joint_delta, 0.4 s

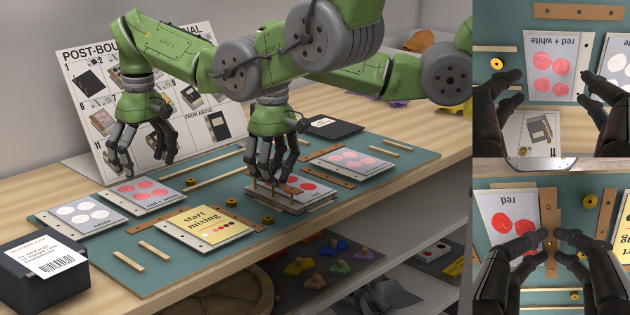R joints -38 -8 37 75 132 132 80, 393 48 68, 0 0 -100, 0 100 0, 5, tips 19 -10 146, 18 10 145, -18 10 146, -18 -13 147. L joints 1 15 37 46 41 -120 -50, 588 206 86, 0 0 -100, 0 100 0, 76, tips 18 46 147, 18 -46 147, -18 -45 147, -18 46 147. Torso joints 768. Base. Camera -495 939 626, 69 -62 -38, -67 -74 -2

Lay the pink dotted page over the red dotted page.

R501504488498511484509495t500506497i500490496m500489495r500512495 L500503498498499501499501t500500500i500500500m500500500r500500500 B500500500
